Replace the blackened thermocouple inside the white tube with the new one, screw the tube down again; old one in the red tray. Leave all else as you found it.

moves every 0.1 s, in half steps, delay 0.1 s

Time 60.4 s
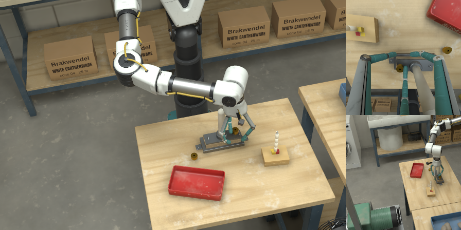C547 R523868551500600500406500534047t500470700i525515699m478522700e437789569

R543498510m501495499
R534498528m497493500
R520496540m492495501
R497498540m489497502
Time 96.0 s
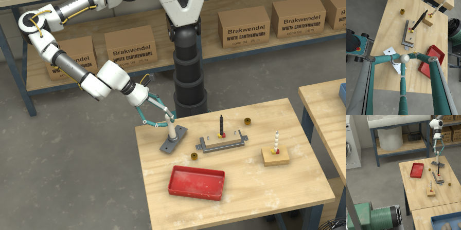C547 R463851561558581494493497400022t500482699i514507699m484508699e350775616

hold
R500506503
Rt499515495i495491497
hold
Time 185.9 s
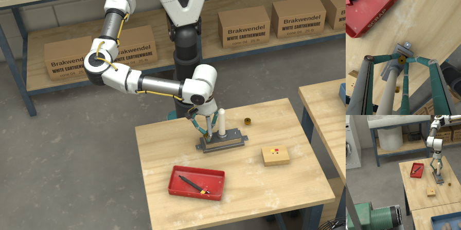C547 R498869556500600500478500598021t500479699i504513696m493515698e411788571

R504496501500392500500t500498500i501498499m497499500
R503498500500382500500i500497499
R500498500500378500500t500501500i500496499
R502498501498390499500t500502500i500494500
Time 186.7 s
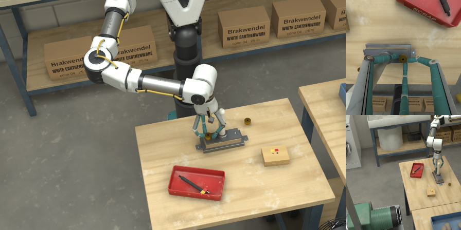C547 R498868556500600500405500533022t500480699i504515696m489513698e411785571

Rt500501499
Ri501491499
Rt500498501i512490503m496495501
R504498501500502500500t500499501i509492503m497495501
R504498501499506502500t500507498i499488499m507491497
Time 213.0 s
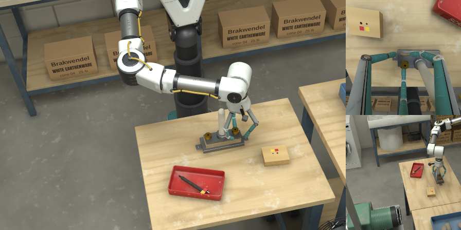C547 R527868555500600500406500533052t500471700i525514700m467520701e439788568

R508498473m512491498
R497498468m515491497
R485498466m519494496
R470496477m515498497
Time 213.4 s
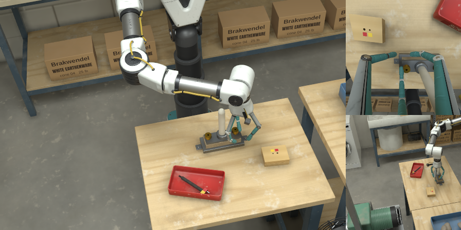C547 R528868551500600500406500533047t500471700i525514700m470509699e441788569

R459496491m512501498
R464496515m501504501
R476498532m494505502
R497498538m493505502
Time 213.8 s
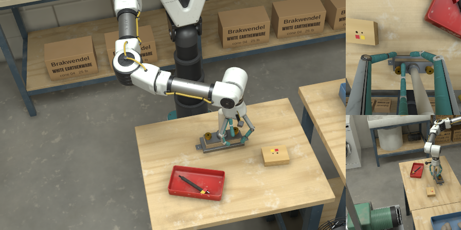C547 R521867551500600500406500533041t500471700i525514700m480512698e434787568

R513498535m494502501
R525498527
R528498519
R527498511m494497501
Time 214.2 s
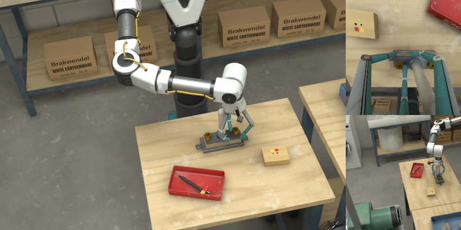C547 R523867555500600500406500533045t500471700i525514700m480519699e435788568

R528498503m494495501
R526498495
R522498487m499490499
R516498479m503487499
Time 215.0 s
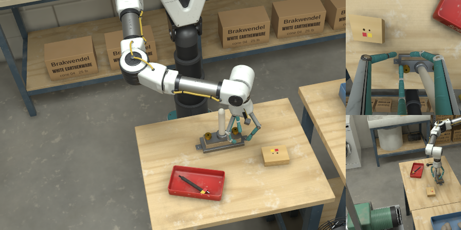C547 R528868551500600500406500533045t500471700i525514700m472506699e441788569

R462498494
R466498515m500507501
R476498532m498507501
R495498539m497509502
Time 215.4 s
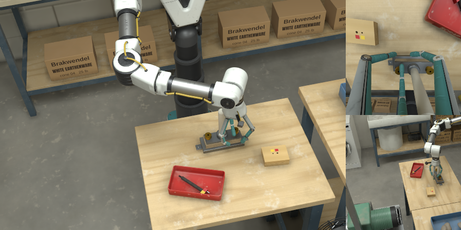C547 R521868550500600500406500533043t500471700i525514700m478511699e434787568

R513498535m496505501
R525498527m497503501
R527498518m497501500
R527498508m496497500
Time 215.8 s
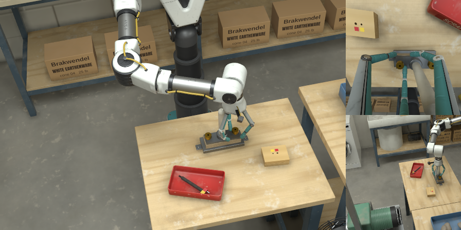C547 R523868555500600500406500533047t500471700i525514700m475520700e435788568

R524498501
R523498493m500492500
R518498486m503490499
R514498478m505488499
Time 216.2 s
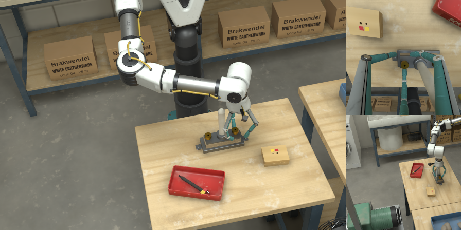C547 R527868555500600500406500533052t500471700i525514700m468522701e439788568

R509498474m509488498
R497498468m513491498
R485496466m514494497
R470496477m508499498
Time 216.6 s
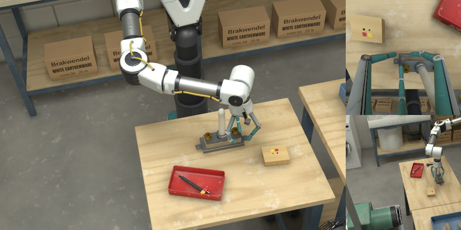C547 R528868551500600500406500533046t500471700i525514700m471507699e441788569

R459496491m507501499
R460498513m503506500
R467498530m498507502
R483498545m496506502
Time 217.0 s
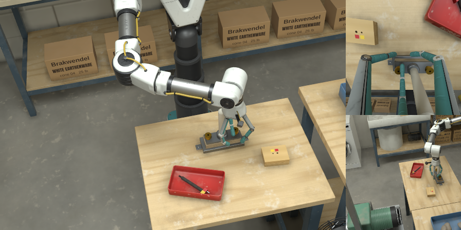C547 R521868550500600500406500533041t500471700i525514700m479510698e435787568

R498498549m496503501
R515500546
R525500539
R525500529
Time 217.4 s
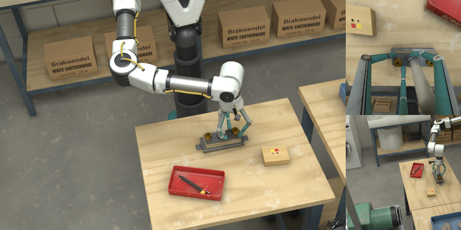C547 R522868558500600500406500534045t500471700i525514700m475515700e434788568

R520500520
hold
R505498506
hold
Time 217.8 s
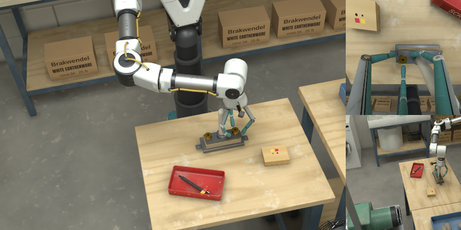C547 R524868560500600500406500534045t500471700i525514700m475515700e436788569

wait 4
R503498482
R507498468
R514496468
R519498482
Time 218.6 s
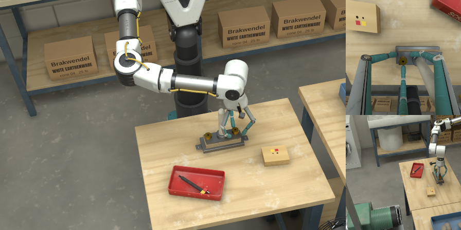C547 R524868558500600500406500533045t500471700i525514700m475515700e436788568

R520496487
R518498483m506494499
R514498478m507492499
R508498473m511490498
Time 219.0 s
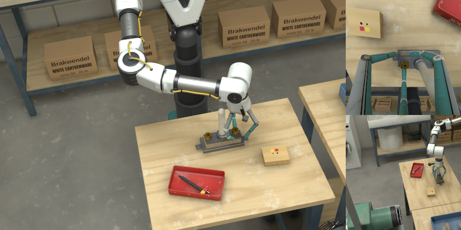C547 R527868555500600500406500533052t500471700i525514700m467521701e440788569

R497498468m515490497
R485498466m518493497
R468498476m514498497
R456498492m511501498
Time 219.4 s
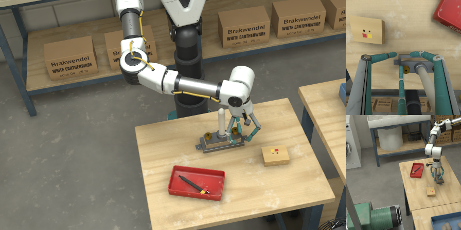C547 R528868550500600500406500534045t500471700i525514700m472507699e441788569

R459496514m500504501
R467498533m494505502
R485498546m493505502
R499498552
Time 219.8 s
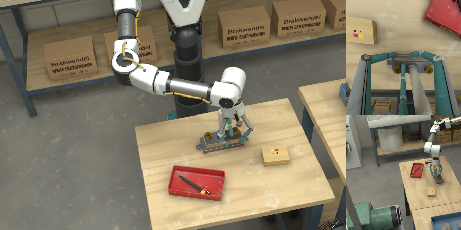C547 R521868550500600500406500533042t500471700i525514700m480512699e433787568

R515498546
R525500539
R525500529
R520498520
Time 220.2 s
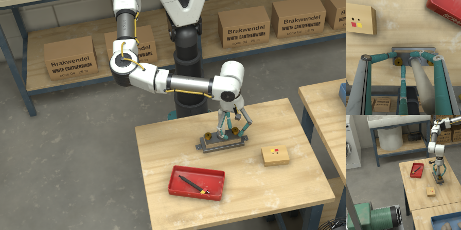C547 R522868559500600500406500533045t500471700i525514700m475514700e435788568

R512498511
hold
hold
hold
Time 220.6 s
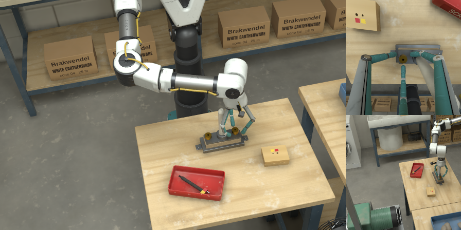C547 R524868560500600500406500534045t500471700i525514700m475514700e436788569

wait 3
R500500503500496500500t500506500i496497500m504498500
R500502503500486500500
R500502503500456500500t500505500i496498500m504497500
R502500501499424502500t500504499i496498499m504497499
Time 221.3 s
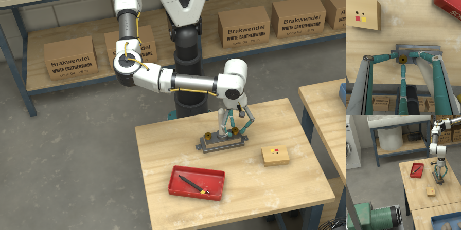C547 R524868560500600500403500524035t500477700i521512699m479512699e436788568

R502498501499400502500t500510497i488493497m512493497
R503496502500388500500t500499500i499500500m501500500
R500496503500384500500t500497501
R500498503500390500500t500495501i505503501m496503501
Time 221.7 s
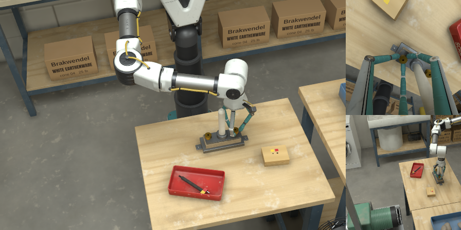C547 R524868560500600500404500471026t500480699i516510699m483509699e436787568

R500498503500422500500t500499501
R503498502500458500500t500499500m499500500
Rt500501500
hold
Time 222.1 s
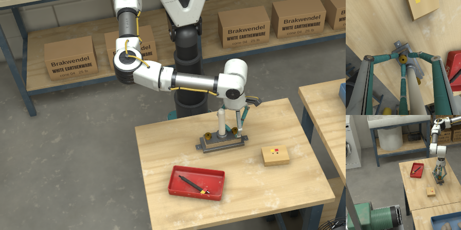C547 R524868560500600500425500433033t500477700i520512699m480511699e436785568

R500498503
hold
R500498503500502500500t500506500i496498500m504498500
R500498503500506500500
R500498503500510500500t500506500i496498500m504498500
R502498501500512500500t500500499i496498500m504498500
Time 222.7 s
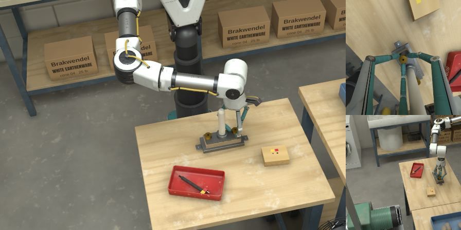C547 R524868560500600500425500434026t500482700i517510699m483509699e436785568

R502498501500528500500i496498500m504498500
R502498501500558500500t500505499i497498499m503498499
R500498503500588500500t500515496i488493495m512493495
R500498503500608500500t500522493i479489491m521486490
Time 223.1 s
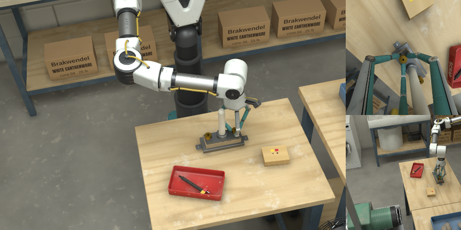C547 R524868560500600500415500447023t500481699i515508700m485509700e436786568

R500498503500616500500t500523491i475487489m525484488
R500498503500618500500t500522492m524484489
R500498503499598502500
R499498502499560502500m523483489
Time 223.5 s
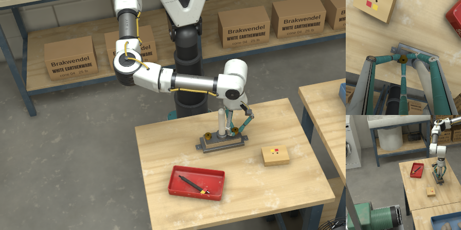C547 R524868560500600500401500511020t500484699i514508699m486509699e436788568

hold
hold
hold
R500498503
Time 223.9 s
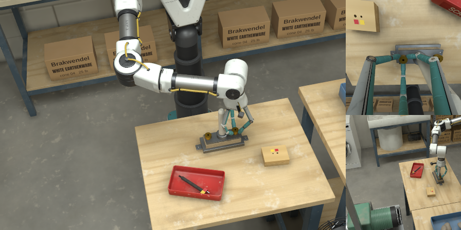C547 R524868560500600500407500536019t500484699i513509699m485508699e436789569

Rt500516495i483489493m519488492
R500498503500494500500t500505499i494496498m507496498
R500498503500484500500t500499500i501500500m499500500
R500498503500454500500t500499500i501501500m499501500
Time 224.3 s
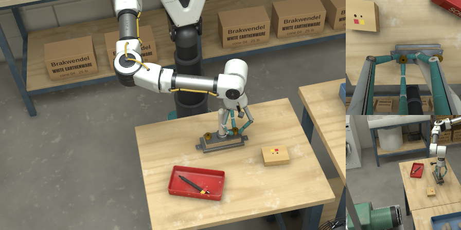C547 R524868560500600500406500535021t500483699i514509699m484508699e436789569

R500498503500422500500t500499500i502501500m499501500
R502498501500398500500t500499500i502501500m499502500
R502498501500386500500t500498499i502501500m498502500
R502498504499382502500t500498499
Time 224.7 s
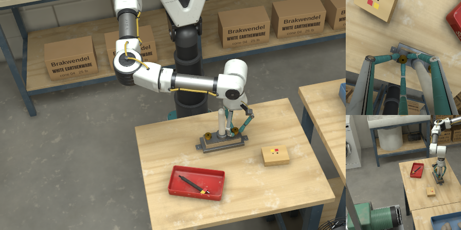C547 R524868560500600500401500490026t500480700i516510699m483510699e436787568

R502498504500386500500m499500500
R502496504500418500500i501500500
Rt500499501i502500500m499500500
hold
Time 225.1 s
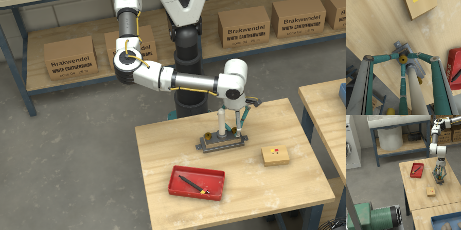C547 R524868560500600500424500436029t500479699i517511699m481510699e436785568

Rm500501500
Rm500501500
Ri501500501
R502498501500502500500t500505500i497498501m504498500
R502498501500506500500
R503498502500508500500t500505500i495497500m504498500
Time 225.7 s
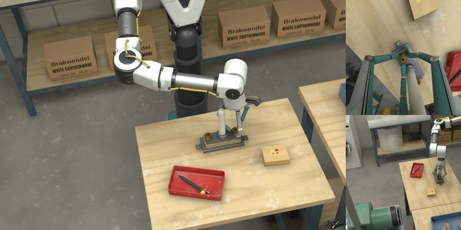C547 R524868560500600500425500434027t500481700i517510700m483510699e436785568

R500498503500510500500t500500499i495497500m504498500
R500498503500528500500t500506498i493496497m506496498
R500500503500558500500t500514495i484491493m515491494
R502500504500588500500t500521493i475487489m523486490
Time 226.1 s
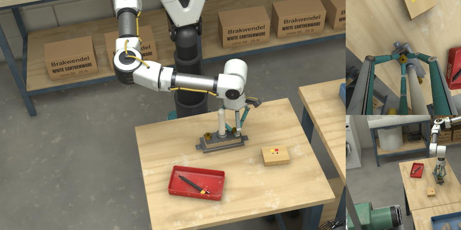C547 R524868560500600500418500443022t500482699i515508700m486509699e436785568

R502498501498608499500t500521492i474486488m524485489
R502498501497616500500
R502498501500618500500t500520493m523484489
R502496501500598500500i475486489
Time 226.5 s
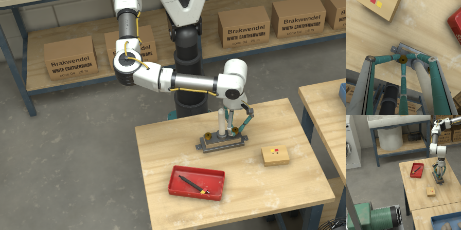C547 R524869560500600499400500502019t500484698i514508699m486509699e436787568

R502496501500560500500
hold
hold
hold
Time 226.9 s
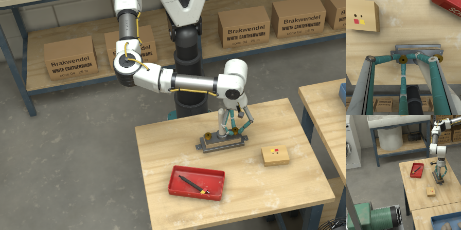C547 R524869560500600500407500536019t500484698i513508699m486509699e436789569

hold
R500498503500494500500t500510497i487493495m512492495
R500498503500484500500t500501500i500500501m500500501
R500498503500456500500t500499500i501500500m499500500
R500498503499424502500t500499500i502500500m499501500
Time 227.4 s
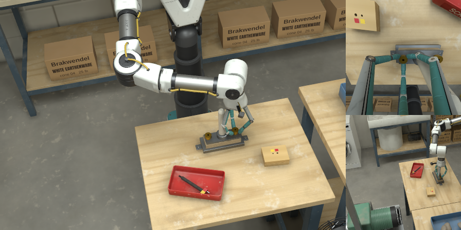C547 R524868560500600500406500533021t500483699i514509699m485509699e436789569

R500498503499398502500t500498499i502500499m499501499
R500498503500386500500t500498500i502501500m499502500
R500498503500380500500t500498500m499501500
R500498503500386500500t500499500i502502500m498501500
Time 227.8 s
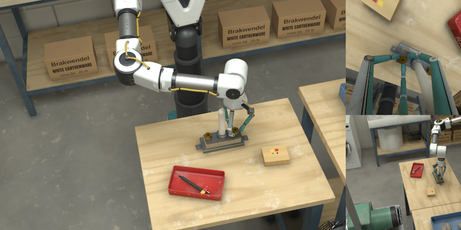C547 R524868560500600499402500481026t500480698i516510699m483510699e436787568

R503498502500420500500t500499500i502501500
R503498502500458500500i502501500
Rt500499501m499500500
Rt500499501
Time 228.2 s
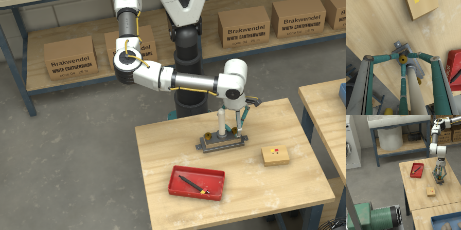C547 R524869560500600500424500434030t500479699i518511699m481511699e436785568

hold
hold
R500498503500504500500t500505500i496497500m504498500
R500498503500508500500
R500498503500510500500t500505500i496497500m504498500
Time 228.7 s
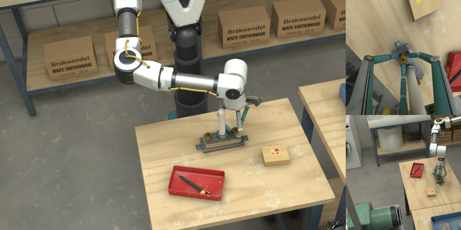C547 R524868560500600500425500434029t500479700i518511699m482511699e436785568

R500498503499516502500t500501500i496498500m504498500
R502498501500542500500t500504499i495497499m504497499
R502498501500574500500t500512496i486492495m513492495
R502498501500600500500t500520492i476488489m522487490
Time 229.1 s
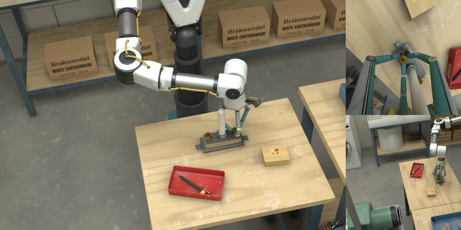C547 R524868560500600500418500443023t500482700i515508700m485509700e436785568

R502498501500612500500t500521492i474486488m524485489
R500498503500618500500
R500496503500612500500
R500496503500580500500m524484489
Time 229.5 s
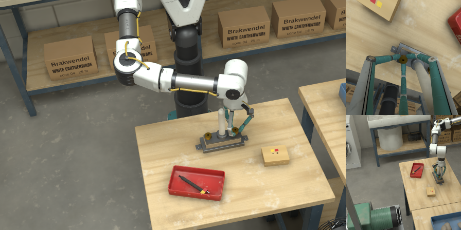C547 R524869560500600500400500502019t500484699i514508699m486509699e436788568

Ri475487489
hold
hold
hold
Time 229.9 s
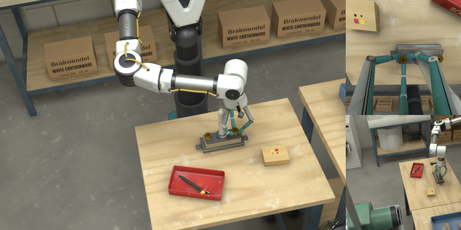C547 R524869560500600500407500536019t500484699i514507699m486509699e436789569

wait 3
Ri474488489m523483489
R499494502
hold
hold
R500496503499496502500t500510497i487494495m512491495
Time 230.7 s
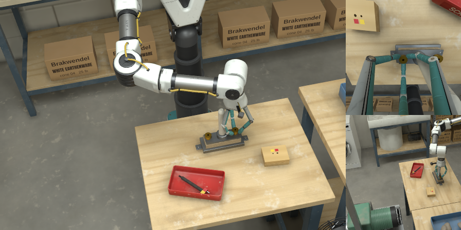C547 R524869560500600500407500536019t500484699i514508699m486509699e436789569

R500496503499486502500t500501500i500500501m501500500
R500496503500456500500t500499500i501500500m499501500
R500496503500424500500t500499500i501501500m499501500
R500496503500398500500t500499499i502501499m499501499
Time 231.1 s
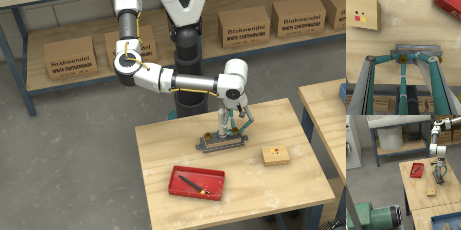C547 R524868560500600500404500527023t500482699i515509700m484509699e436788568

R500496503500386500500t500498500m498502500
R502498504500380500500i502501500
R500500503500386500500t500499500
R502498501500420500500i502501500m499500500
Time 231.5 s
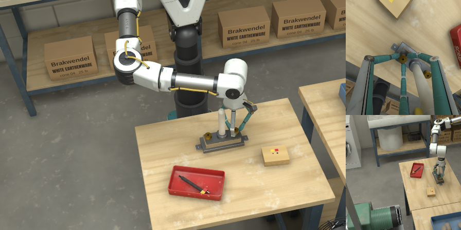C547 R524868560500600500407500464028t500480699i517510699m482511699e436786568

R502498501500458500500t500499500i502501500m499500500
Rm499500500
Rm499500500
Rt500499500
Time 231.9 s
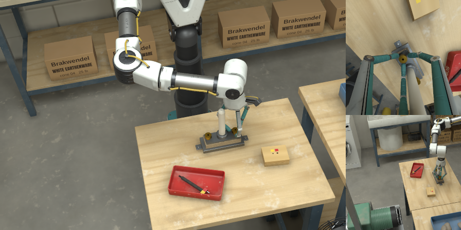C547 R524868560500600500425500433030t500479699i519511699m481511699e436785568

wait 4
R503500502
hold
hold
hold
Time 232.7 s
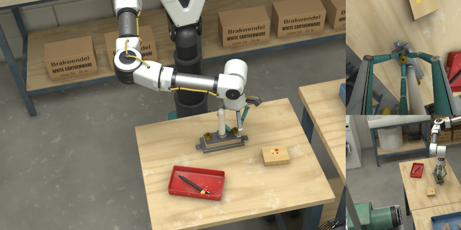C547 R524869560500600500426500433031t500478699i519511699m481511699e436785568

R500498503500504500500t500502500i498499500m502499500
R500498503500508500500t500504500i496498500m504498500
R500496503500510500500
R500496503499516502500t500504500i496498500m504498500
R500498503499542502500t500504500i496498500m504498500
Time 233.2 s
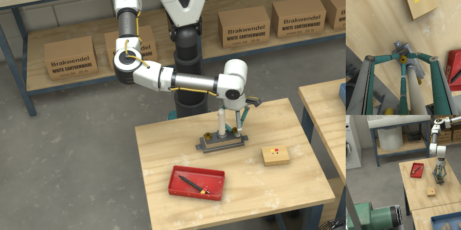C547 R524868560500600500422500438024t500481699i516509700m485509699e436785568

R503498502498574499500t500504499i494497498m505497498
R502498501498600499500t500511496i484492494m514491494
R500498503498612499500t500519493i475487489m522484489
R502498504500616500500t500520493i475488489m523481489
